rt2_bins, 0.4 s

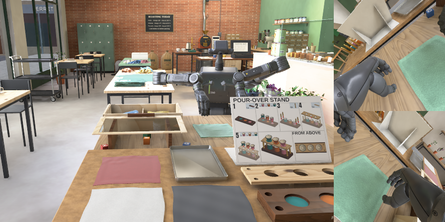R 567 -84 918, 3 2 -100, 90 44 3, 38, tips 15 21 124, 21 74 125, 4 73 125, -13 73 122, -28 76 110. L 515 130 919, 3 1 -100, -97 -25 -3, 38, tips 15 -21 124, 21 -73 125, 4 -73 125, -13 -73 122, -28 -75 109. Base. Camera 2303 -33 1391, -95 -16 -26, -16 99 0

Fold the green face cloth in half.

0 137 134 129 128 128 129 156 128 128 128 128 128 128 128 128 128 128 128 128 128 128 128 127 127 127 128 128 131 156 128 128 128 128 128 128 128 128 128 128 128 128 128 128 128 128 128 128
